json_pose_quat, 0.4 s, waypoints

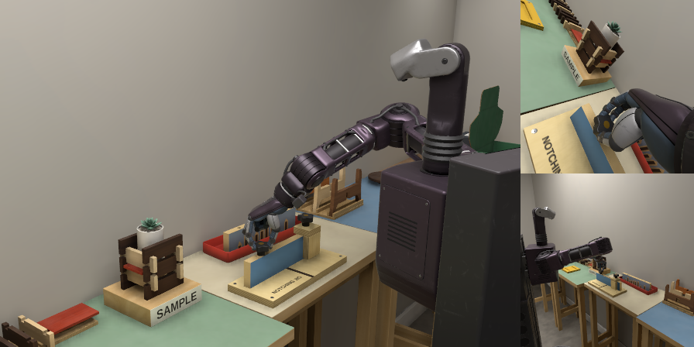R 441 113 107, 0 1 -100, 68 73 1, 21, tips 9 24 103, 22 55 105, 3 58 105, -8 36 47, -18 35 43. Base. Camera -636 802 641, 81 -51 -28, -53 -85 1
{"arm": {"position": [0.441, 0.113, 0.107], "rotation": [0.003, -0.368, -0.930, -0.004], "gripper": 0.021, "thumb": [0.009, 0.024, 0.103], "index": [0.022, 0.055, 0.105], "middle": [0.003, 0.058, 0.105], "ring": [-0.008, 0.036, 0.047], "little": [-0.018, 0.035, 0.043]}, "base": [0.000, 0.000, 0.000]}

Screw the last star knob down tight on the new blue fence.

{"arm": {"position": [0.442, 0.112, 0.106], "rotation": [0.000, -0.350, -0.937, -0.001], "gripper": 0.005, "thumb": [0.016, 0.042, 0.098], "index": [0.019, 0.045, 0.102], "middle": [0.004, 0.045, 0.101], "little": [-0.018, 0.034, 0.044]}}
